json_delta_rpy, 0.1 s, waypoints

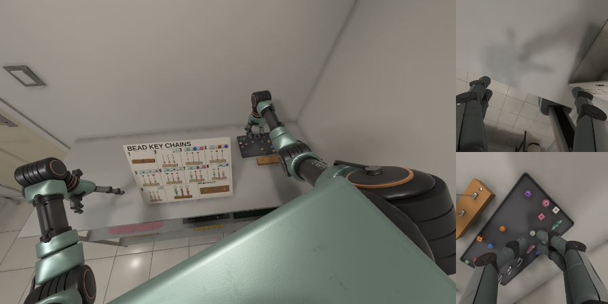R 577 -419 884, -1 1 -100, 88 48 0, 14, tips 0 -16 145, 12 15 147, -12 15 146. L 523 340 921, 0 0 -100, 0 -100 0, 126, tips 0 75 145, 12 -74 147, -12 -74 147. Base. Camera 120 -33 1531, 52 -26 -81, -44 -90 0

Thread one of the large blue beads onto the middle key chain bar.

{"right": {"position": {"x": 41.9, "y": -26.8, "z": 11.0}, "rotation": {"roll": -0.5, "pitch": -0.1, "yaw": 16.9}, "thumb": {"thumb_x": 0.0, "thumb_y": 0.7, "thumb_z": 0.0}, "index": {"index_x": 0.0, "index_y": -0.7, "index_z": 0.1}, "middle": {"middle_x": 0.0, "middle_y": 0.8, "middle_z": 0.1}}, "left": {"position": {"x": -0.3, "y": 0.1, "z": 0.5}}, "base": {"forward": -0.3, "left": -0.2, "turn_left": 0.0}}
